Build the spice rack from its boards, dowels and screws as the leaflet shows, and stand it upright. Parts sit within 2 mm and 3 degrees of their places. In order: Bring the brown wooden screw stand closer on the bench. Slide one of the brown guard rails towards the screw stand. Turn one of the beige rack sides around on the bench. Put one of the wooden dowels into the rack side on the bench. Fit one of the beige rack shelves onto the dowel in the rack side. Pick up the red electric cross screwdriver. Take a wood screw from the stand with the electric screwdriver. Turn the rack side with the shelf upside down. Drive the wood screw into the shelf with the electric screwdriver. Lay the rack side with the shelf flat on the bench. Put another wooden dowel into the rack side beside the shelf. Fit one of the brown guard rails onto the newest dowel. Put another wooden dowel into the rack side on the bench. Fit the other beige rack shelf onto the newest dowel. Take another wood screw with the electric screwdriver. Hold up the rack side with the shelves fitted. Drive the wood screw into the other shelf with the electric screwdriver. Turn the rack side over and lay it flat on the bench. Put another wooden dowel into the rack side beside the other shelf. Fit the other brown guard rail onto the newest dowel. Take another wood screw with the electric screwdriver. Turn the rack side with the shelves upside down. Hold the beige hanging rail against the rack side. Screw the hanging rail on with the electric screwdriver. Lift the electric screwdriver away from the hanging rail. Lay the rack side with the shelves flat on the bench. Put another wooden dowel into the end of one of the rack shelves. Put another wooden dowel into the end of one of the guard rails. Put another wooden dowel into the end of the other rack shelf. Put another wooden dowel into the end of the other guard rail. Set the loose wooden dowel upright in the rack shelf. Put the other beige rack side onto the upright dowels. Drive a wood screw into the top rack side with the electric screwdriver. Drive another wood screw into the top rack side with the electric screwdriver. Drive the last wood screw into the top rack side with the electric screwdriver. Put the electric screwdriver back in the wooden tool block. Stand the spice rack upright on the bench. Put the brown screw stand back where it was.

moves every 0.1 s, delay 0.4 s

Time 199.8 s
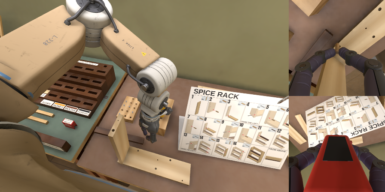C549 R589548304512597522420497560035t500474645i500525646e584483231 L501639313492600502547506412003t500511646i500491646e471538336

Lt500493497i500508497
L499499499
hold
hold
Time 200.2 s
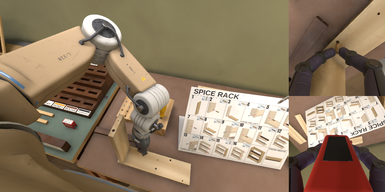C549 R589548304512597522420497560035t500474645i500525646e584483231 L495650309488599503546509412003t500511646i500491646e473547335

hold
L499498499
hold
L499499500
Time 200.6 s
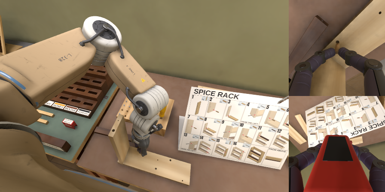C549 R589548304512597522420497560035t500474645i500525646e584483231 L495650309488599503546508412003t500510646i500490646e473547335

hold
L499499499
hold
L499500499
L499501499
L499503499
L499504499
L500504499
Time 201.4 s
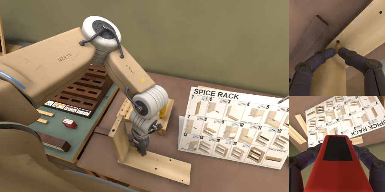C549 R589548304512597522420497560035t500474645i500525646e584483231 L495650309488599503546508412003t500510646i500490646e473548335

L500504499
Rt500540479i500448466 L500504499
L499503499
L499502499
